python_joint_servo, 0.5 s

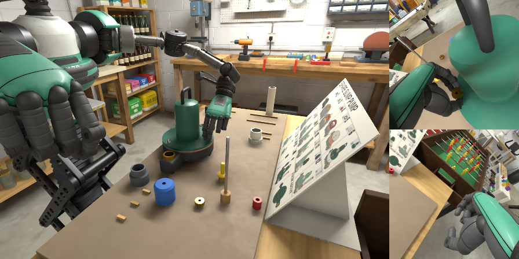R joints 86 73 -62 100 78 -75 22, 535 -359 1124, 0 1 -100, 100 7 0, 14, tips 18 26 107, 17 68 108, 7 43 74, -10 41 66, -22 39 60. L joints 87 44 -99 76 130 -60 -65, 516 140 912, -14 -8 -99, -12 99 -7, 22, tips 15 -28 125, 23 -65 125, 7 -65 125, -10 -40 65, -21 -39 59. Torso joints 290. Base. Camera 753 -484 1254, -38 82 -43, 91 41 -3
right.servo_j([1.495, 1.278, -1.081, 1.744, 1.357, -1.312, 0.378])
right.gripper.move(0.014)
right.move_thumb(0.018, 0.026, 0.107)
right.move_index(0.017, 0.068, 0.108)
right.move_middle(0.007, 0.043, 0.074)
right.move_ring(-0.010, 0.041, 0.066)
right.move_little(-0.022, 0.039, 0.060)
left.servo_j([1.525, 0.771, -1.721, 1.318, 2.275, -1.054, -1.135])
left.gripper.move(0.022)
left.move_thumb(0.015, -0.028, 0.125)
left.move_index(0.023, -0.065, 0.125)
left.move_middle(0.007, -0.065, 0.125)
left.move_ring(-0.010, -0.040, 0.065)
left.move_little(-0.021, -0.039, 0.059)
torso.move(0.290)
base.move(0.000, 0.000, 0.000)

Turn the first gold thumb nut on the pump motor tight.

right.servo_j([1.495, 1.278, -1.082, 1.742, 1.356, -1.311, 0.376])
right.move_index(0.018, 0.067, 0.108)
right.move_ring(-0.010, 0.040, 0.066)
left.servo_j([1.514, 0.734, -1.704, 1.261, 2.298, -1.130, -1.219])
left.gripper.move(0.003)
left.move_thumb(0.015, -0.042, 0.121)
left.move_index(0.023, -0.057, 0.124)
left.move_middle(0.006, -0.057, 0.123)
left.move_ring(-0.010, -0.041, 0.066)
left.move_little(-0.021, -0.039, 0.058)
